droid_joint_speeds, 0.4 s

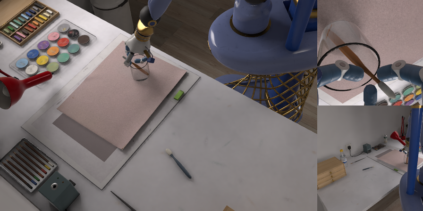R joints -25 31 -16 119 8 9 11, 548 69 94, 39 -4 -92, 91 -10 39, 20, tips 0 -18 133, 16 9 132, -16 9 132. Torso joints 499. Camera 463 1042 1223, 0 -55 -83, -99 12 -8

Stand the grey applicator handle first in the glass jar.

[-0.07, -0.16, -0.08, -0.08, -0.03, 0.38, 0.03, 0.83, 0.000, -0.005, -0.001, 0.006, 0.004, -0.001, -0.003, 0.003, -0.001, 0.000]
